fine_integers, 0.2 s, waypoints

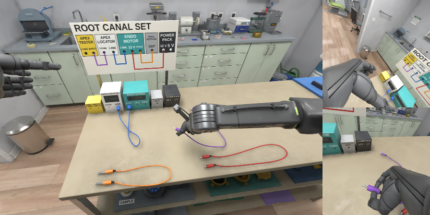R 493 -128 100, 10 48 -87, 74 -62 -26, 3, tips 16 27 90, 16 47 92, 6 38 53, -8 36 47, -18 35 43. L 444 210 410, 76 -45 -47, -33 -89 32, 81, tips 13 10 103, 18 -89 104, 3 -89 105, -11 -90 102, -24 -88 86. Base. Head -7 41. Camera 138 -6 554, 74 -10 -66, -13 -99 0
49258,-12844,10001,-24714,-10648,-4126,260,1563,2688,9050,1587,4659,9210,561,3758,5283,-842,3606,4704,-1813,3488,4267,44429,20985,41004,23553,-1889,12721,8060,1264,1030,10331,1775,-8900,10427,330,-8949,10526,-1056,-9013,10209,-2363,-8791,8572,0,0,0,-1297,7197

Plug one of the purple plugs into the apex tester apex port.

49160,-13112,10022,-24699,-10641,-4143,0,1626,3253,8814,1670,4118,8934,562,3761,5278,-891,3558,4667,-1767,3451,4283,44290,20637,41114,23563,-1899,12735,8060,1264,1029,10332,1776,-8898,10428,330,-8947,10526,-1057,-9014,10208,-2363,-8790,8573,150,514,-43,-1299,7197
